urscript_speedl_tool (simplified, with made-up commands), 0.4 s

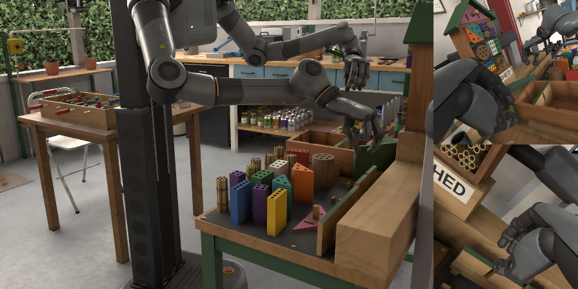R 349 311 945, 19 97 -13, 79 -22 -58, 17, tips 16 30 124, 25 63 125, 6 63 124, -13 40 66. L 438 230 1365, -27 85 -46, -19 42 89, 10, tips 17 -34 123, 25 -60 124, 6 -60 125, -14 -60 121. Base. Camera 441, -1 29 96, 100 3 0

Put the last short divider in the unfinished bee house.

right: speedl(in_tool([-0.041, 0.007, 0.084, -0.03, 0.00, 0.02]), a=5)
right: rq_move(209)
right: set_thumb([0.000, 0.000, 0.000])
right: set_index([0.000, 0.000, 0.000])
right: set_middle([0.000, 0.000, 0.000])
right: set_ring([0.000, 0.000, 0.000])
left: speedl(in_tool([0.000, 0.000, 0.000, 0.00, 0.00, 0.00]), a=5)
left: rq_move(230)
left: set_thumb([0.000, 0.000, 0.000])
left: set_index([0.000, 0.000, 0.000])
left: set_middle([0.000, 0.000, 0.000])
left: set_ring([0.000, 0.000, 0.000])
set_base([0.000, 0.000, 0.000])
